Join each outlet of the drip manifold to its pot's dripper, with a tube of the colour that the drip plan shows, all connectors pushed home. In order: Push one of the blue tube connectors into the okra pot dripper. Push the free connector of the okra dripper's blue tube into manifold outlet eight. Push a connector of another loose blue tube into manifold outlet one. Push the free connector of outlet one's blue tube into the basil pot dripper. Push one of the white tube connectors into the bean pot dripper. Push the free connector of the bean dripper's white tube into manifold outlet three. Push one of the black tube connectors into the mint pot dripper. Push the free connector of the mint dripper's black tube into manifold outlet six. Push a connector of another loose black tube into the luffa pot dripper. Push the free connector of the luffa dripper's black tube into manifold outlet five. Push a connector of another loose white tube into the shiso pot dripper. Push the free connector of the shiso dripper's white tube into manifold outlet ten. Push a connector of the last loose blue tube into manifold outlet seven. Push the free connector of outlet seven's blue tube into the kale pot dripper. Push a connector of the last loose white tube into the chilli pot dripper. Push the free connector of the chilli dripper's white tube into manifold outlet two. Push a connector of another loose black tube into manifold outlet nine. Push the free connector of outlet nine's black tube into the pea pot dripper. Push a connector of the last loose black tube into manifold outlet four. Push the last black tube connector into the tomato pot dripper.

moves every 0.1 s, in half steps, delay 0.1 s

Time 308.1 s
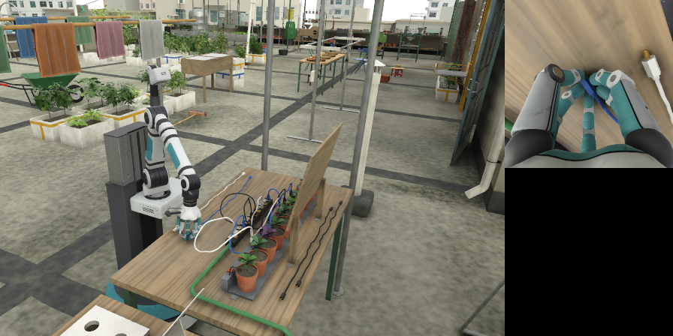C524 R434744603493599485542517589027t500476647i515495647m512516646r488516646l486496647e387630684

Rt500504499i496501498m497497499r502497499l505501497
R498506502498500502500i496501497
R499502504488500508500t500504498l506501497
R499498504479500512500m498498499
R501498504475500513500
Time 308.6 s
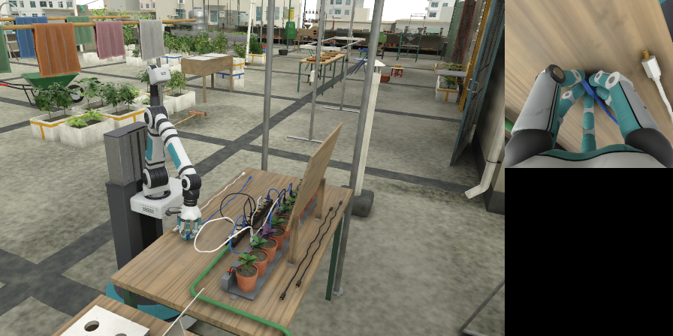C524 R433744603491598481542521588025t500477647i513496647m512515646r488516646l486496647e387630685

R501498504477500509500
R499498504487498505500
hold
R500500500500500500500
hold
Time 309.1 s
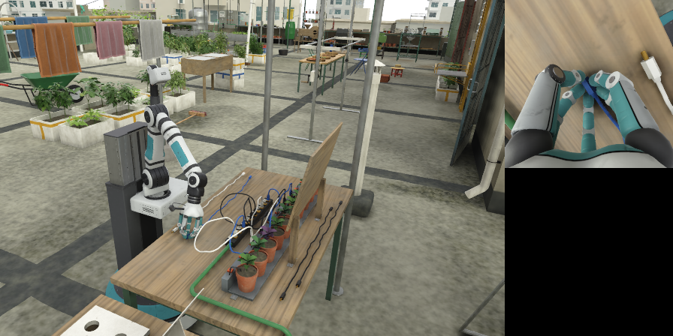C524 R433744604485593466539537584025t500478646i513496647m512515646r488515646l486496647e387629688

Rt500508496i489503493m493492494r507492494l513505492
R498500500t500521489i472509479m482478481r518477481l530510478
Rt500532477i459513459m474466462r526466462l542514457
Rt500531474i457515450m473465455r527465455l544514448
Rt500526478m473466456l544515448
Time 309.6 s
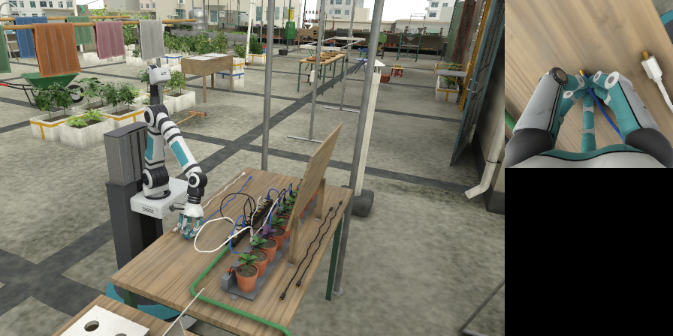C524 R434743604485593467539537584011t500488641i510495645m510511643r491511643l490496645e387629688

Rt500520484i460514456m475469462r524469462l541515454
R498502500t500517488i461514460m476471466r523471466l540514458
R498490500t500515490i463513463m477473469r522473469l538513461
R498472500
R498448500t500516488i462513462m476472468r523472468l539513460
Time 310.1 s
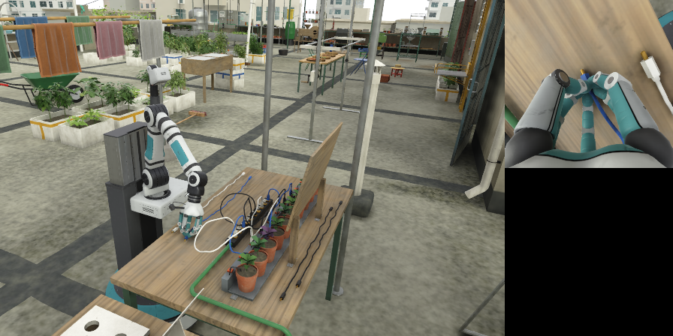C524 R434741604484593466539537584006t500493639i510496645m510509643r491509643l491497645e385629690

R500442502t500513490i465512467m478474472r521474472l537512465
R500464502t500512491i466512469m479476474r520476474l535512467
R498490500
hold
hold
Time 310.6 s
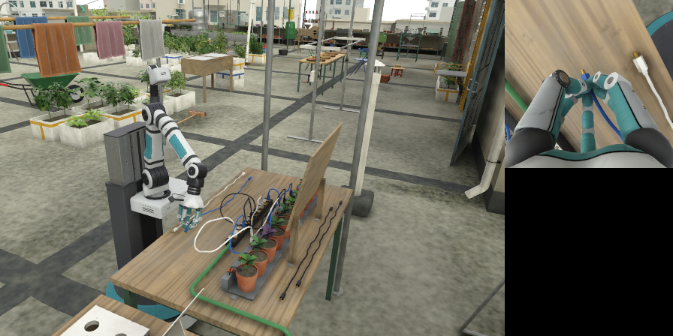C524 R434732604485593467539537584006t500493639i510496645m510509643r491509643l491496645e383628693

R504470501501506496500
R509440504505514489500
R517416506509528477500
R523408509511540470500
R534408514514546466500t500514489i464513465m478474471r522474471l537513464
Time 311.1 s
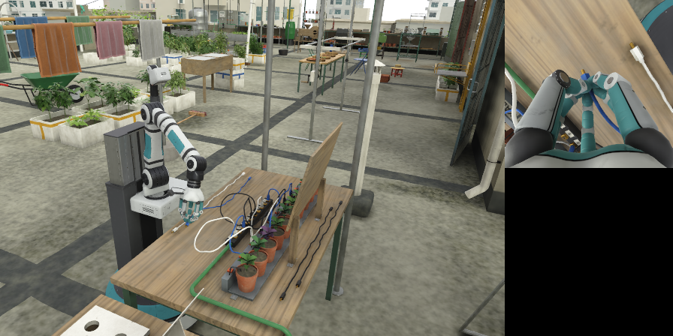C524 R437719605491596473556527578006t500493639i510496645m510509643r491509643l491496645e379628697

R543412518514546464500t500517486i461514459m476471465r524471466l540514457
R555420520514546464500t500520483i458515453m474469460r525469460l543515451
R562428524514546464500t500521481i457515449m473468456r526468457l544515447
R570440528514544464500
R575448531512544464500
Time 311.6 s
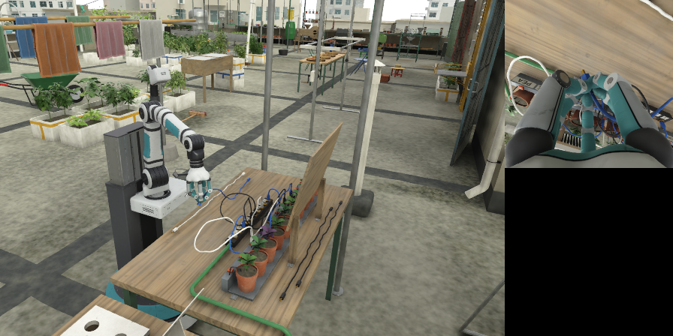C524 R450699610512598483586499551005t500493639i510496645m510508643r491508643l491497645e377628698

R581460532512546464500m473468457
R586472536515546462500
R588488536515546462500
R591500535512546464500
R589516532512546464500
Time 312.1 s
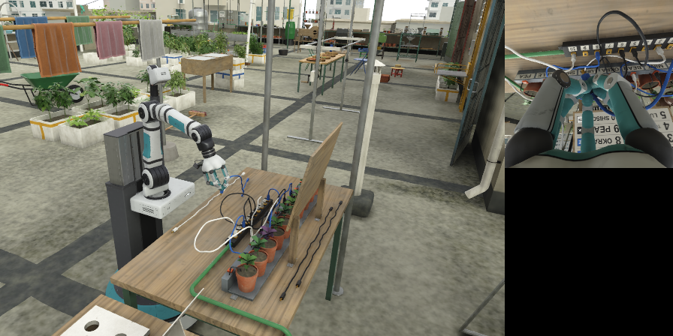C524 R476689621539590484592461505005t500494638i510496645m510508643r491508643l491497645e376628700

R586534529512544464500
R573558522512540466500
R559578513511536470500
R536588504506522481500
R515590497
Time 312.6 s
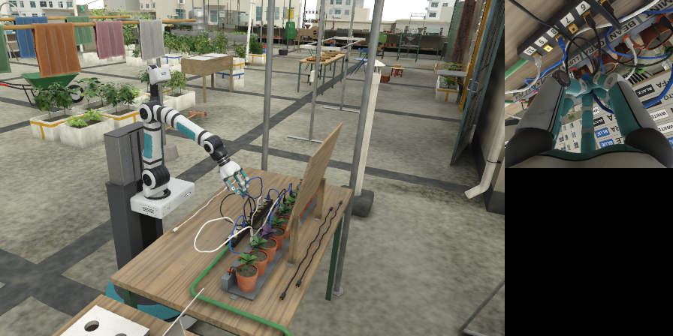C524 R495700627556579475573439470005t500494638i510496645m510508643r491508643l491497645e379628698

R505582495
R503572495t500517486i460514458m475472465r524471465l541514456
R503558497t500513491i465512467m478476473r521476473l536512466
R502542498t500512491i466512468m479477474r520476474l536512467
R500522500
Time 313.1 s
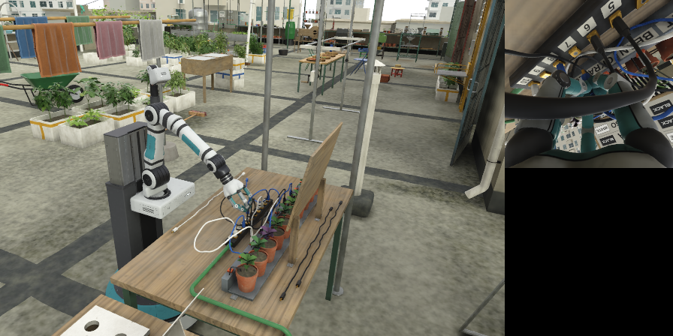C524 R499722626557578474571437467005t500493639i510496645m510508643r491508643l491496645e387629693

hold
hold
hold
hold
R498510500502500502500
R498520498503500505500
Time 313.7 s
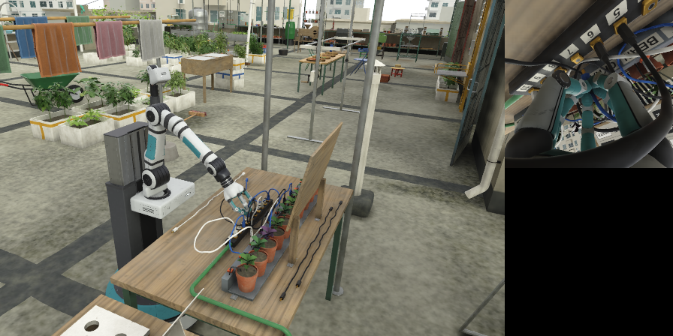C524 R499724626557578474571437467005t500493639i510496645m510508643r491508643l491496646e388629692

R500522498501500504500m479476474
R498516500
R498514502
R498514500l536513466
R500516498
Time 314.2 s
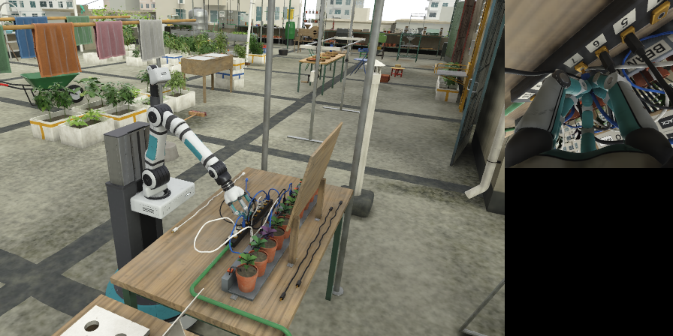C524 R499730626555580475572439467005t500493639i510496645m510508643r491508643l491496646e391630690

R500518498t500514489i464513465m477475471r522475471l538513463
R500516498t500517486i461514458m475472465r524471465l541514456
R500512498t500520483i458515452m474469459r526469460l543515450
Rt500521481i457515449m473468456r526468456l544515446
Rr526468457l544515447
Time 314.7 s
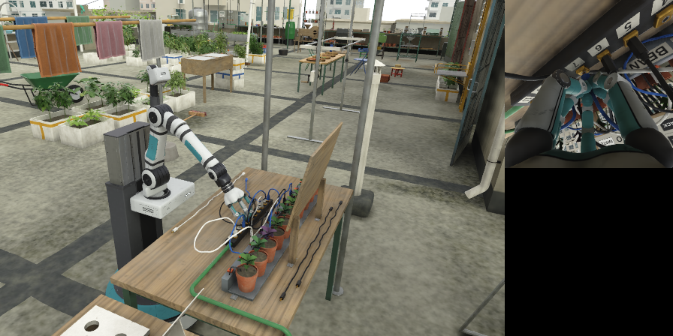C524 R499731626556579475572439467005t500494639i510496645m510508643r491508643l491497646e391630690

hold
R502514498
R503522497
R503528497
R505532495
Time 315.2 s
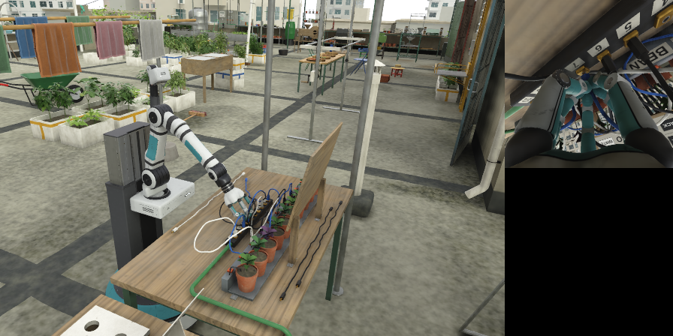C524 R499731626556579475572439467005t500494638i510496645m510509643r491509643l491497645e392630689

R507538495
R510540494
R510540494
hold
R510540494
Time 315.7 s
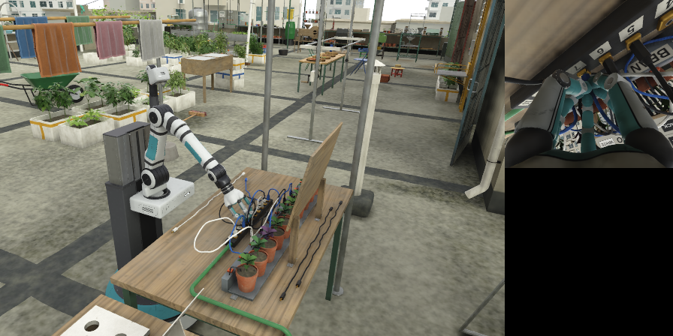C524 R499732626556578474571438467005t500494638i510496645m510509643r491509643l491497645e393630689

hold
hold
hold
R507528495
R504518499t500520483i457514451m473468458r526468458l544514448
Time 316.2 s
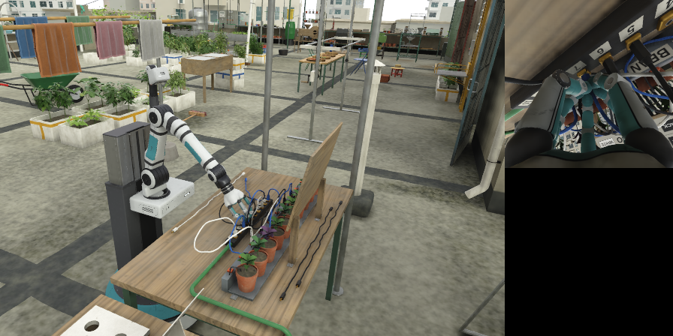C524 R499732626556579474571438467005t500494638i510496645m510509643r491509643l491497645e393630689

R502514498t500512491i466511467m479475472r521475472l535511465
R500510500t500495502i491503491m492494493r507494493l509503490
R498506500t500481508i513497501m504511503r495511503l487496500
R498502500t500480508i516496502m506514504r493514504l483495501
R491490502i517496503m507515505r493515505l483496503
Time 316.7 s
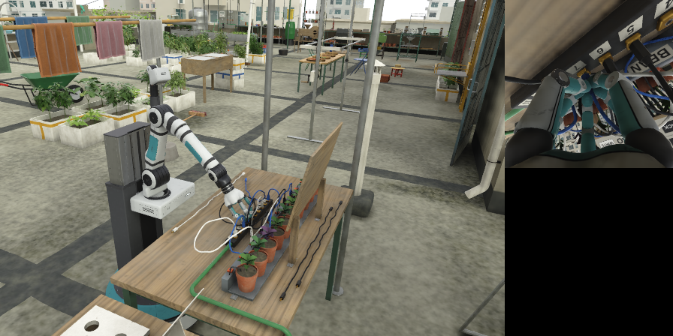C524 R499732626555579475572439467015t500485642i514495644m511512643r489512643l487495644e392630690

R484472507i509497502m506512503l490497502
R473458512m504508502r498503501l497499501
R466450515m503505501r500499500
R457438519i499500500m501501500l501500500
R450430522m498496499
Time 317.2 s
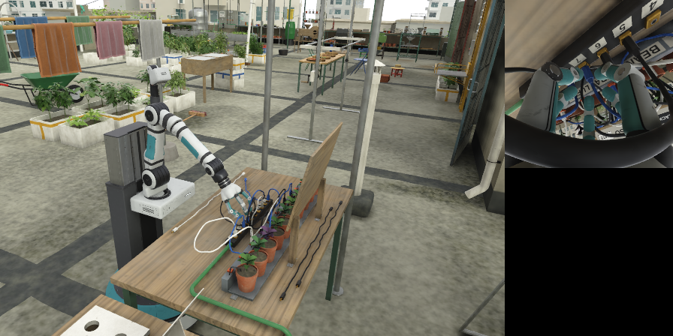C524 R493723628555579475572439467042t500473647i526491647m518527648r484523647l474492647e381628697

R450430522m498495499
R455440519m498495499
R473464510
hold
R500500498
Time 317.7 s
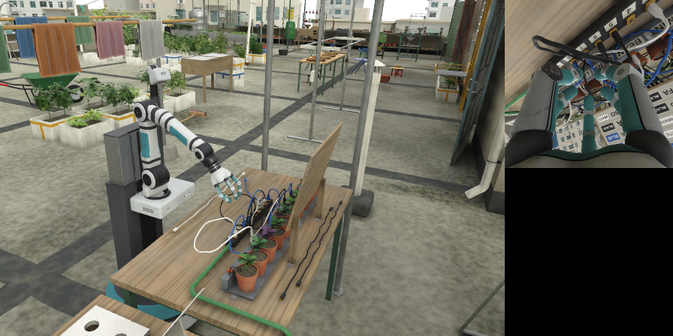C524 R483709633555579475572439467038t500473647i525492647m516522647r484522647l474492647e369628705

hold
R500494498t500502500i498501500m499499500r501498500l502501500
R503472495499504494500t500503499i496502498m497497498r503496498l504501498
R511444494501508488500t500513494i483506491m489485491r511485491l517506491
R527416500508516481500t500502500i499501500m499498500r501499500l502501500
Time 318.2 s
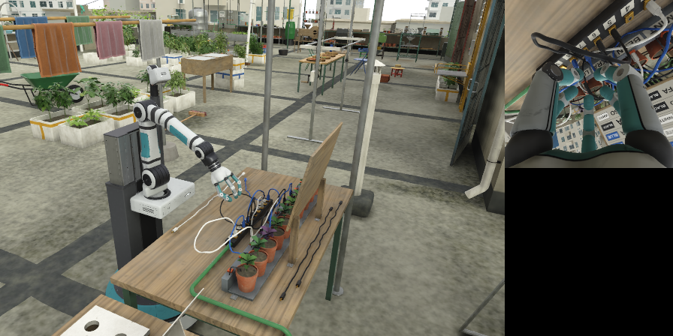C524 R484707633556579474571438466035t500475646i524492646m515521646r485520647l476492646e369628705

R543400508517522477500t500508497i490503495m494491495r507491495l510503495
R552402526521520478500t500494503i507497504m504506504r496506504l492497504
R555410549523514480500t500496502i505498503m503505503l495498503
R554424571524510483500
R551438585526506485500
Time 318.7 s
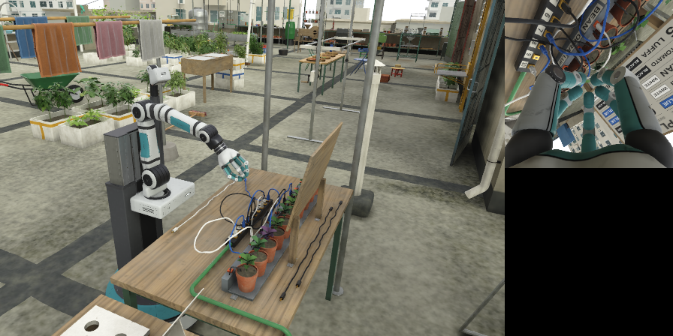C524 R497680640566571476551434444027t500477646i520493645m512517645r488517645l479493645e367629705

R546452596527502490500
R538464605528500492500
R528478613528500496500
R521490617527498500500
R513500618528496504500
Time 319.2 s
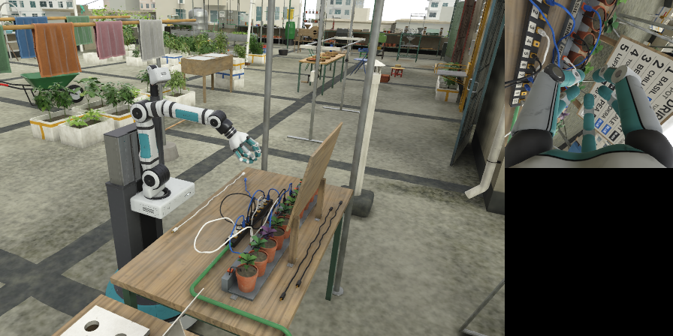C524 R507670666571570490545445429031t500476647i522493646m514519646r487518646l478493646e366629703

R505508616529498507500
R497518616526498510500
R488524616526498512500
R477532612525500516500
R470540608524502520500
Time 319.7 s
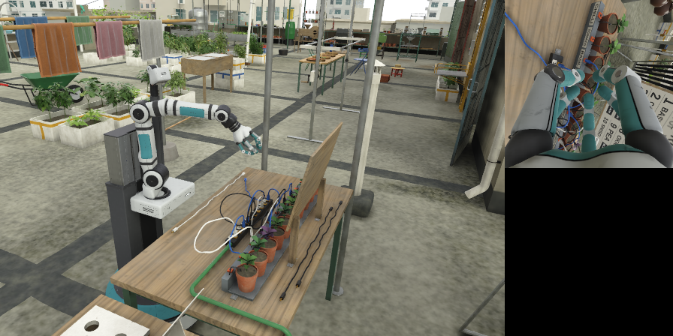C524 R507674702564576510549470418031t500476647i522493646m514519646r487518646l478493646e365629700

R461548602523504524500
R454554596523506526500
R444558586520510529500
R441566579517512533500
R463574574515518536500
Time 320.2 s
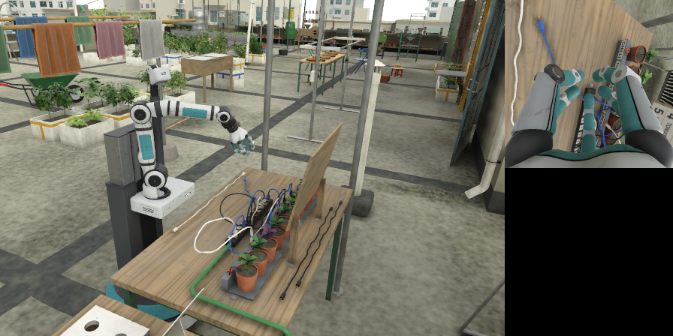C524 R495688728546586522546498411031t500476647i522493646m514519646r487518646l478493646e366629698

R488584571512522539500
R510594564509526543500
R521602554505530542500
R521608542501534541500
R516608528498534538500
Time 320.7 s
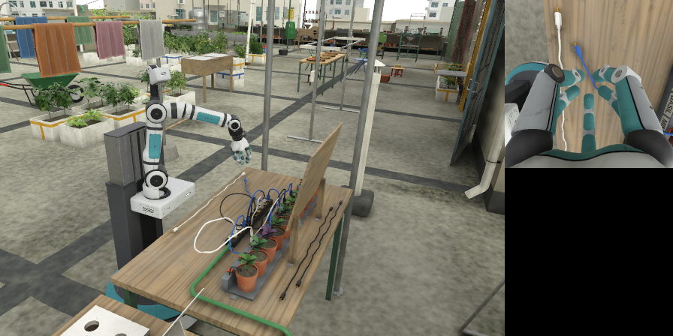C524 R493711745520596521523517404031t500476647i522493646m514519646r487518646l478493646e386628703

R513596515495522530500
R507574506496508518500
R502538500498500508500
R498510498
hold
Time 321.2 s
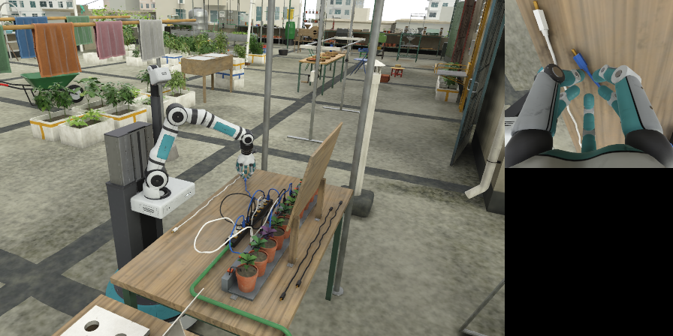C524 R496734749499599516503516401031t500476647i522493646m514519646r487518646l478493646e406634710

hold
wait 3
R496496499
hold
hold
hold
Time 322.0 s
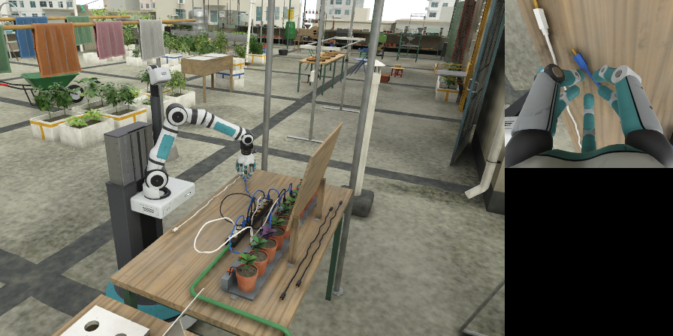C524 R496733749499599516503516401031t500476647i522493646m514519646r487518646l478493646e406634709

R498514520500504500500
R498528538500506500500
R498530538
R498524528
R497520516
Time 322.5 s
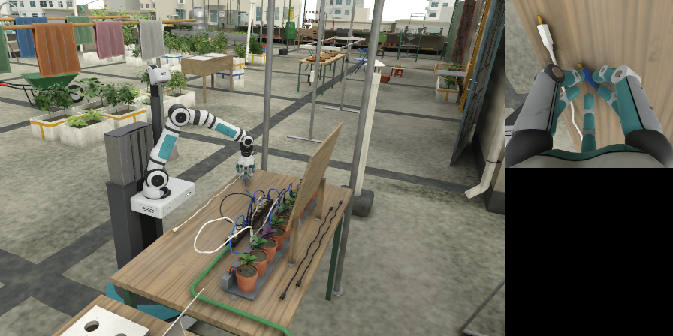C524 R496739756500599516501516401031t500476647i522493646m514519646r487518646l478493646e409635712

R496520507
R498520502
R498518500
R498510500
hold
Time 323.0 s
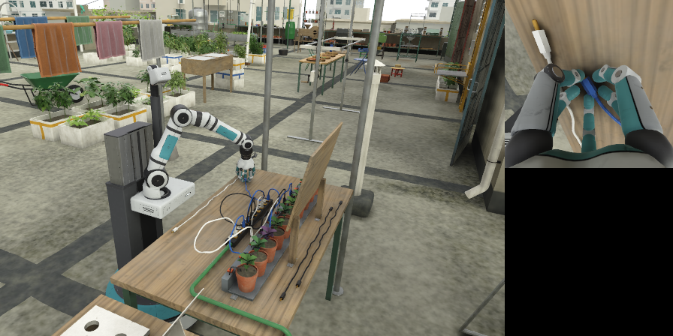C524 R496744758500599516501516401031t500476647i522493646m513519646r487518646l478493646e411636714

Rt500501500r499501501
hold
Rm501501501
R498504500
Rt500503500i499501500m500499501r500500501l501501500
Rt500506499i496502500m498497500r502497500l504502500
Rt500501499m498496500
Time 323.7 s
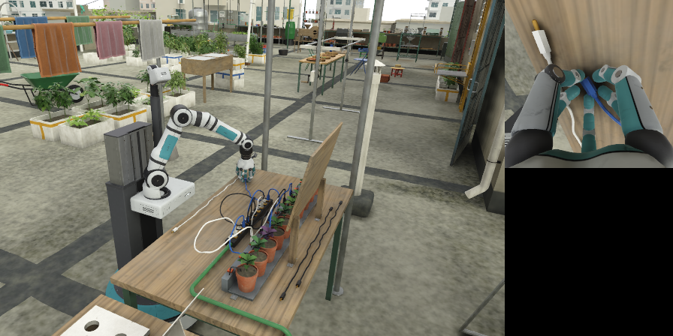C524 R496744758500599516501516401028t500478647i521493647m513518646r487518646l479493646e411636714

R498506500i495501500m499498500r503496500l505501500
Ri495501500m501501500r500501500l505501500
Ri495501500l505501500
Ri495502500l505502500
Rt500500501i495502500l505502500
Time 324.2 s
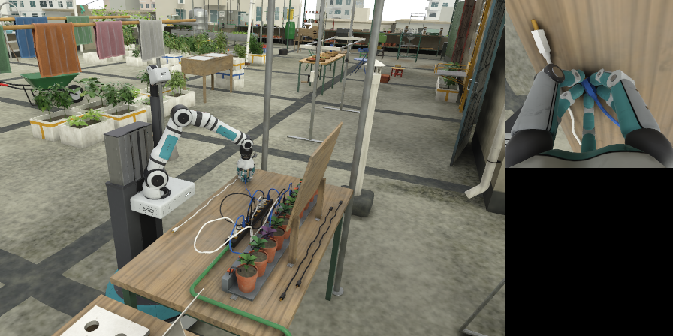C524 R496744758500599516501516401027t500476646i515495647m512517646r488516646l485495647e411636714

Rt500500501i499501499r500501500l501501499
Rt500502499i496501497m498498499r502498499l504501497
R498504498504500501500
R499500496512500501500
R497496495522500501500m499499500
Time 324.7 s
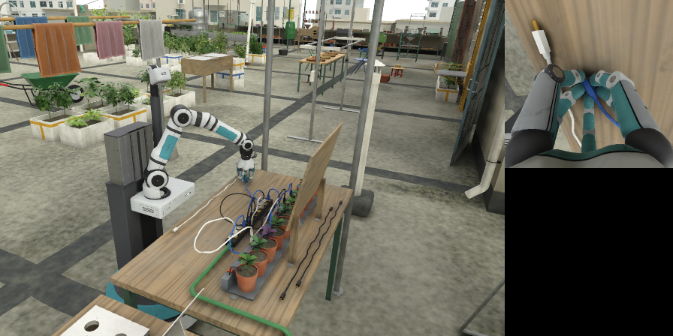C524 R496744758500598518501518402026t500477646i514496646m512516645r488516645l486496646e411636714

R497494493529500500500
R497494493527500500500
R499496496516500500500
R498498498506500499500
hold
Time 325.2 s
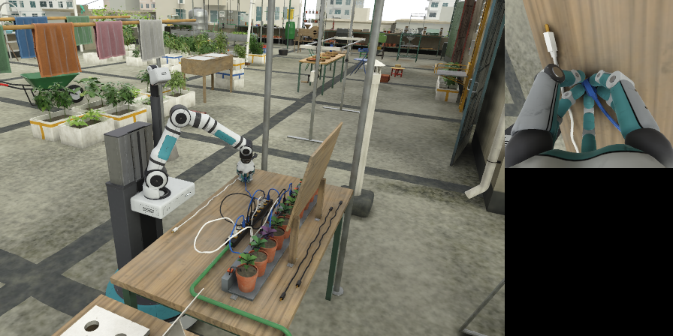C524 R496744757499593536501536407027t500477646i514496646m512517646r488516646l486496646e410635710

hold
Rt500511495i484505490m490488492r509488492l516505490
Rt500524486i467510474m480474477r519474477l532510474
Rt500535473i456514452m473464457r526464458l543514453
Ri456512450m473466457r527468460l544510451
Rt500528477i456511450m474468459r526470463l544508453
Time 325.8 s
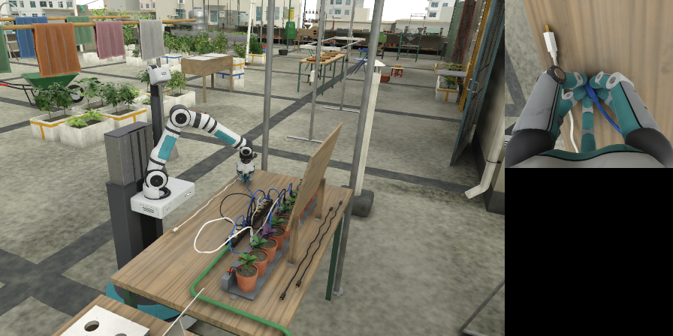C524 R496744757499593537501537407013t500485643i512498645m510511643r490509642l488499644e410635710

R498496500t500522482i456511450r526470462
R498484500t500522483i457511451l544507453
R498466500r527471462
R498448498
R498440498
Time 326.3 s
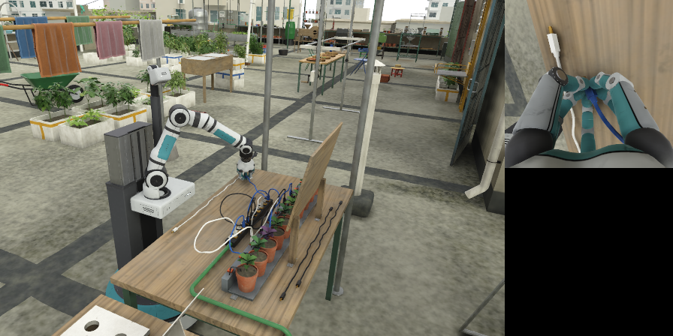C524 R496739757499593537501537407010t500488641i511498644m509510642r490509642l488499644e408634709

R498458500t500522483i457511451m474470460l544507452
hold
Rr528472462
hold
Rt500521484l545506452
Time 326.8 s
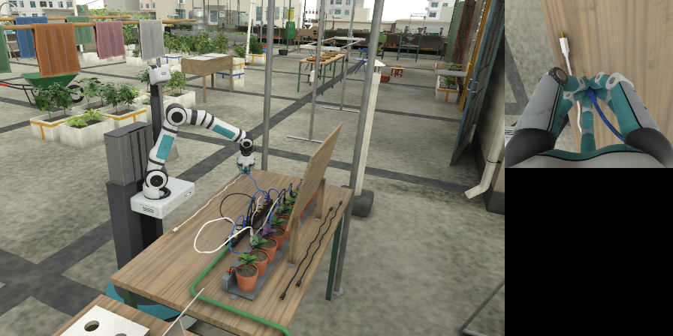C524 R496732757499593537501537407010t500488641i511498644m509510642r490509642l488499644e406633708

Rm473471459l545506451
R496482489
R497456475i456510450r529473462l545505451
R496432452497496497500
R496422427491490494500
R495422411488484491500
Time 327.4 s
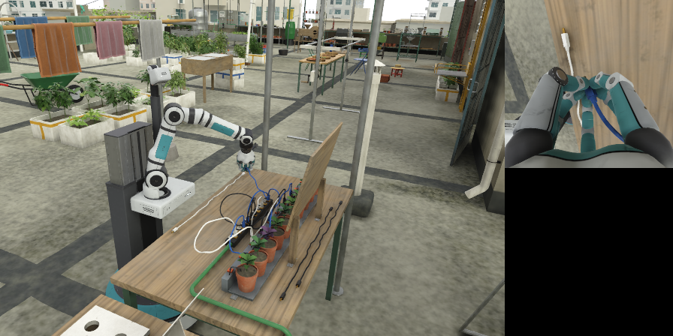C524 R496724752500593536502536407010t500488641i511498644m509510642r490509642l488498644e402632706

R494432400486482491500
R495442392486482491500t500521485m472471459r530474462l545504450
R494450388486482491500
R495458386486482491500
R493462384486482491500
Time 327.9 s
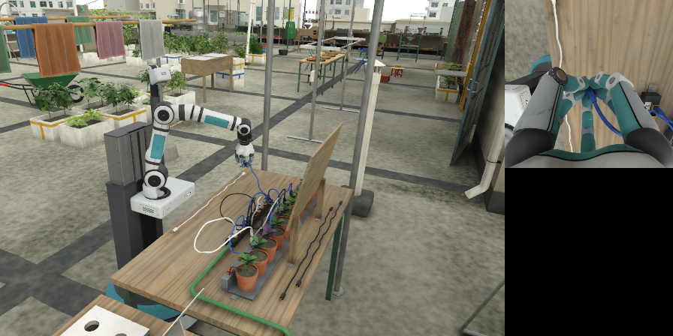C524 R495706721504597524521522405010t500487641i511498644m509510642r490509642l488498644e391629700

R493466384486480491500
R493470384484480490500t500521485i456510449m472472459r531475462l546503450
R494474382484482490500
R494478380486482489500
R494480380486482489500
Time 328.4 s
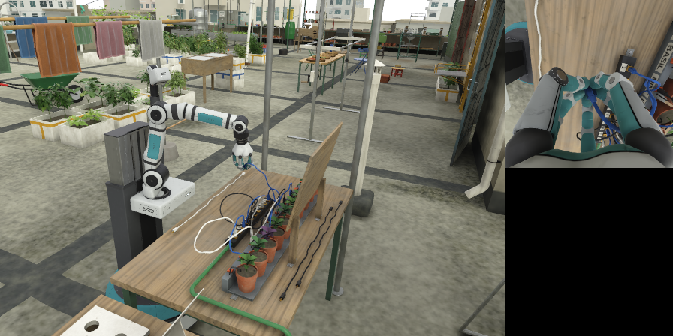C524 R494698693509599513538509408010t500487641i511498644m509510642r490509642l488498644e387629698

R494482380484482490500t500526478i457513452m476469460r525470461l544511452
R494484380484482490500
R494486380486484491500
R494488380486484491500
R494490380484482488500
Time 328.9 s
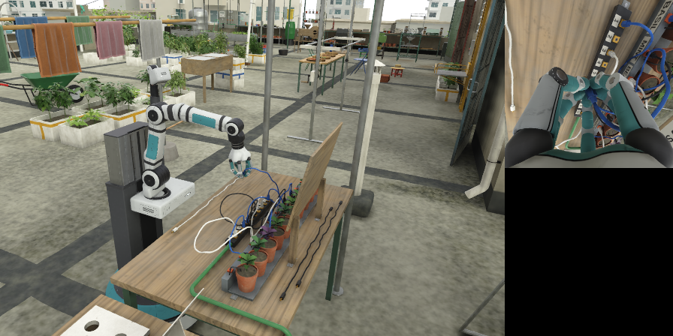C524 R493694660517598504553494415010t500488641i511498644m509510642r490509642l488499644e388629695

R494492380484482488500
R494494380486482491500
R494496378486482491500
R494498378486484489500
R494500380484484488500
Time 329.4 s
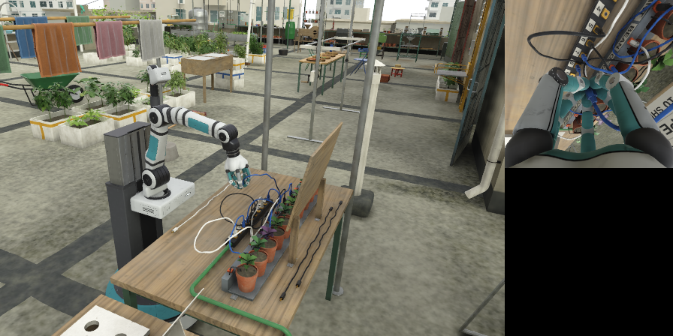C524 R492692623528596494566477429010t500488641i511498644m509510642r490509642l488499644e394631686

R494502382484482490500
R495504382486482491500
R496506380486482489500
R496508380484484488500
R496512380484484488500
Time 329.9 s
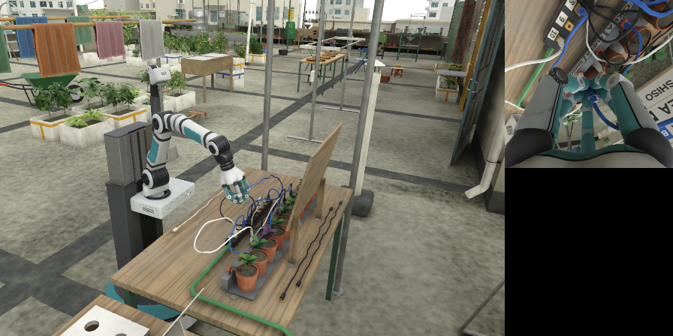C524 R492694591538592488574462445010t500488641i511498644m509510642r490509642l488499644e400636672

R497518383486482489500
R497524383486482491500
R500536389486486491500
R506552401490490492500
R509566432493494494500
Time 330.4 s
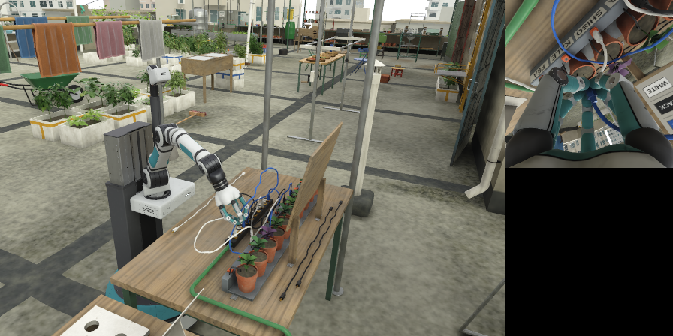C524 R493701559548586484577449462010t500488641i511498644m509510642r490509642l488499644e407648652

R507572469
R505564495
R505554503
R503538503500500500500
hold
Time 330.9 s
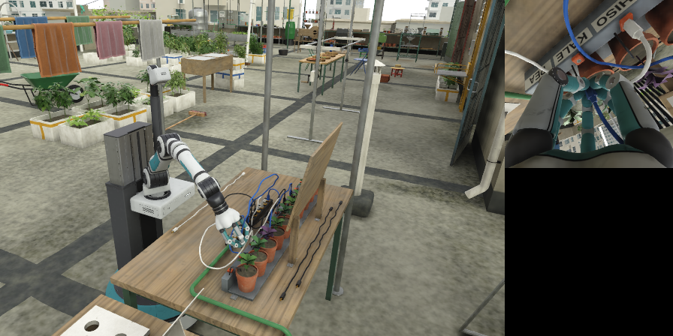C524 R495718552550585483577447464010t500488641i511498644m509510642r490509642l488499644e409652648

R500500502
hold
hold
hold
hold
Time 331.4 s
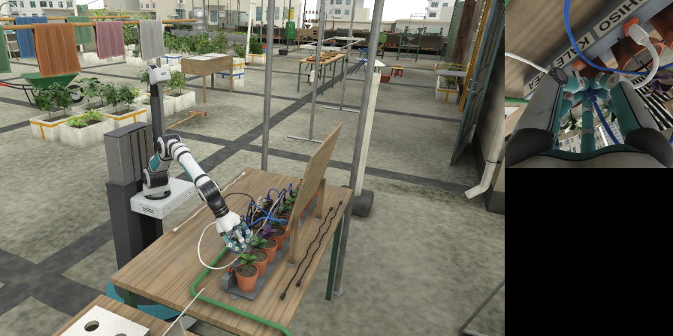C524 R495720552550585483577448464010t500488641i511498644m509510642r490509642l488499644e409653648

R499498504
hold
hold
hold
hold
